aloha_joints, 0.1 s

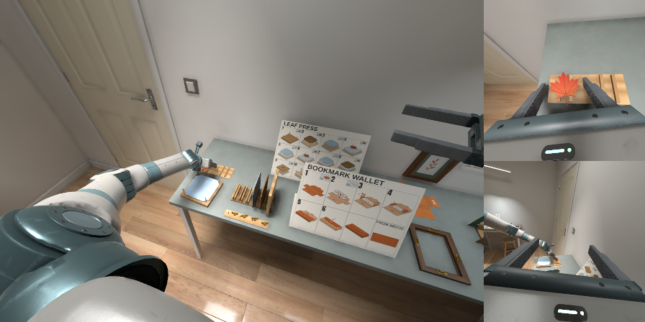R joints 47 16 -7 97 -83 82 -38, 658 -60 575, 11 99 -10, 99 -11 1, 128. L joints 28 50 -43 60 36 -32 -140, 689 644 26, 60 23 -77, 37 -93 0, 94. Torso joints 904. Base. Camera 125 46 833, 60 39 -70, 54 -84 0
[0.486, 0.877, -0.756, 1.053, 0.621, -0.552, -2.440, 0.73, 0.817, 0.284, -0.115, 1.689, -1.445, 1.440, -0.655, 1.00, 0.904, 0.000, 0.000, 0.000]

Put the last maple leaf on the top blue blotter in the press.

[0.488, 0.876, -0.757, 1.052, 0.625, -0.553, -2.443, 0.64, 0.817, 0.284, -0.115, 1.687, -1.445, 1.440, -0.656, 1.00, 0.904, 0.000, 0.000, 0.000]
